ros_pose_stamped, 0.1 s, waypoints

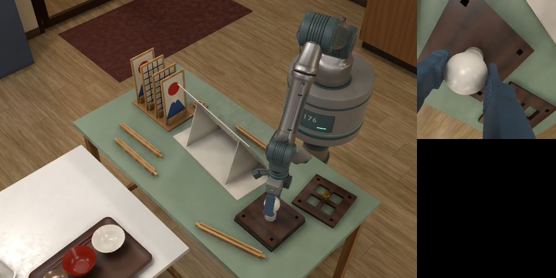R 601 -11 94, 0 0 -100, -100 -2 0, 53. Base. Camera 1639 244 1467, -63 -31 -71, -43 90 -1
pose: {position: {x: 0.6014, y: -0.0106, z: 0.0939}, orientation: {x: 0.713, y: -0.701, z: -0.001, w: 0.002}}
gripper: {position: 0.0534}
base: {forward: 0.0000, left: 0.0000, turn_left: 0.000}

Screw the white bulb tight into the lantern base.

pose: {position: {x: 0.6016, y: -0.0034, z: 0.0946}, orientation: {x: 0.604, y: -0.797, z: -0.002, w: 0.003}}
gripper: {position: 0.0491}
base: {forward: 0.0009, left: 0.0004, turn_left: 0.000}
